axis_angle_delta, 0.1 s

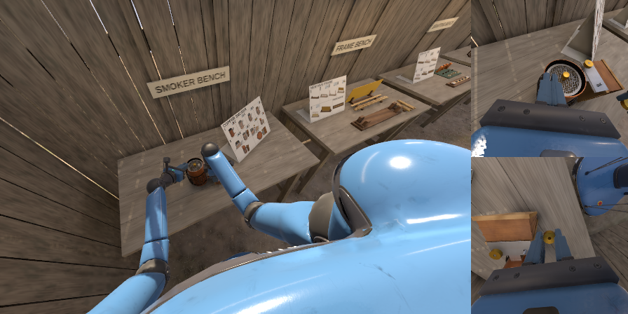R 533 -116 171, 0 0 -100, -96 27 0, 23. L 664 12 187, 64 -58 -50, -67 -74 0, 3. Base. Head -25 52. Camera 97 -32 904, 56 -26 -79, -42 -91 0

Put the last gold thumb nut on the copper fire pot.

right position: 1.1 0.2 0.7; rotation: 0.00 0.00 1.00 19.0; gripper: 0.0
left position: 0.0 0.0 -0.3; rotation: 0.36 0.92 -0.18 0.4; gripper: 0.6
base: 0.0 0.0 0.0
